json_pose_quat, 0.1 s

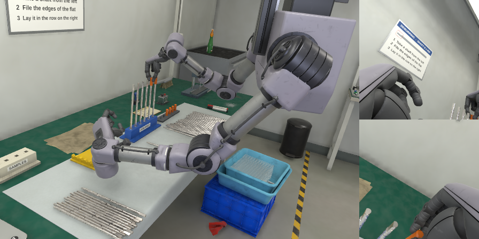R 506 -474 270, 2 -2 -100, 87 -50 3, 5, tips 15 36 124, 21 56 125, 5 56 125, -12 42 56, -28 39 51. L 550 -76 199, -20 -98 -9, -74 21 -64, 9, tips 15 -29 108, 22 -63 109, 5 -43 74, -11 -40 66, -27 -38 59. Base. Camera 258 923 646, 6 -93 -38, -99 -11 11
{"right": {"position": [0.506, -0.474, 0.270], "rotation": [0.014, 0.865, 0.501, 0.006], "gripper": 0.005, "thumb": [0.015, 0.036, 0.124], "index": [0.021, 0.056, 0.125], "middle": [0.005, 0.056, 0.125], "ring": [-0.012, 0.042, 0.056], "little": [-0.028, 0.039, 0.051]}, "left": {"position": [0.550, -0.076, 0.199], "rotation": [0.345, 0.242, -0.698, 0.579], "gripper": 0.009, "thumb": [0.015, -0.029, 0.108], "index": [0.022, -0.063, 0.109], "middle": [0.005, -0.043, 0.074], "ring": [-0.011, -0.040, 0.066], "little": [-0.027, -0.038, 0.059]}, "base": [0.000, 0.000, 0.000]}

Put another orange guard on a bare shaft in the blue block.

{"right": {"position": [0.506, -0.474, 0.269], "rotation": [0.009, 0.870, 0.494, 0.007], "gripper": 0.000, "thumb": [0.016, 0.046, 0.121], "index": [0.021, 0.051, 0.124], "middle": [0.005, 0.051, 0.123], "ring": [-0.012, 0.043, 0.056], "little": [-0.028, 0.040, 0.051]}, "left": {"thumb": [0.016, -0.029, 0.108], "index": [0.023, -0.063, 0.109], "ring": [-0.012, -0.041, 0.065]}}
